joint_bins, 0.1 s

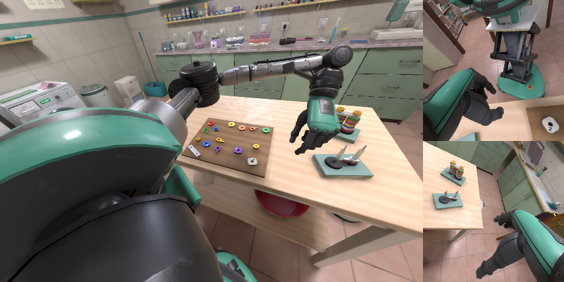R joints 106 47 -62 126 -102 106 -108, 415 -106 1144, 0 0 -100, 100 0 0, 96, tips 15 -12 123, 21 106 124, 4 106 125, -13 107 122, -28 104 102. L joints 99 44 -89 80 128 -106 -83, 446 194 980, -19 16 -97, 64 77 0, 18, tips 16 -23 124, 15 -70 126, 6 -43 74, -10 -40 66, -21 -39 59. Torso joints 233. Base. Head 56 38. Camera 106 72 1290, 35 65 -67, 82 -56 -11

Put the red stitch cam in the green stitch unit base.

128 128 128 128 128 128 128 255 128 128 128 128 128 128 128 128 128 128 128 128 128 128 128 128 128 128 128 128 128 128 49 128 128 128 128 128 128 128 128 128 128 128 128 128 128 128 128 122 131 128 128 128
